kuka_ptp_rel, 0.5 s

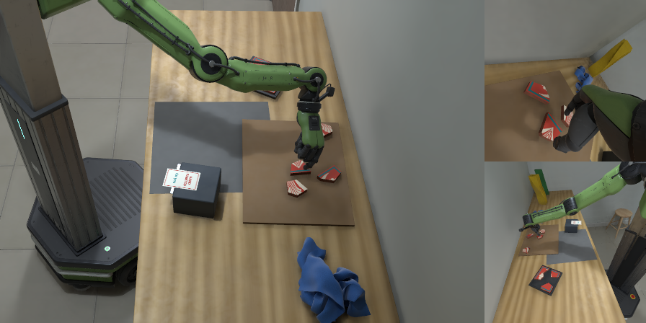R joints 28 45 42 -91 78, 351 -655 62, -27 11 -96, -40 -92 1, 30, tips 15 16 125, 15 78 125, 6 44 74, -10 40 66. Torso joints 791. Base. Camera -492 -1233 1231, 46 44 -77, 74 -67 6

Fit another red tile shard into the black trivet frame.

PTP_REL {A1 0.23, A2 -0.03, A3 -0.52, A4 0.38, A5 -0.10}
GRIP(30.3)
SET_torso({t1 -6.2})
